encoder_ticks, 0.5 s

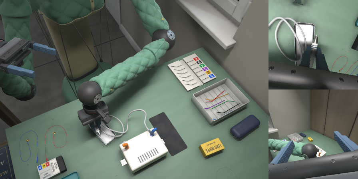R joints 14 21 30 145 -107 80 -24, 565 -345 429, 80 59 -7, 59 -77 25, 110. L joints 58 2 -73 92 50 -95 74, 682 -287 71, 15 -13 -98, -11 -99 12, 14. Torso joints 703. Camera 1066 -396 927, -42 35 -84, 62 78 1
2208,2286,2391,3694,829,2962,1781,110,2707,2065,1220,3092,2614,963,2887,14,703

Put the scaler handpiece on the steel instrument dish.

2209,2286,2390,3694,828,2962,1781,110,2684,2062,1217,3085,2568,958,3008,0,703
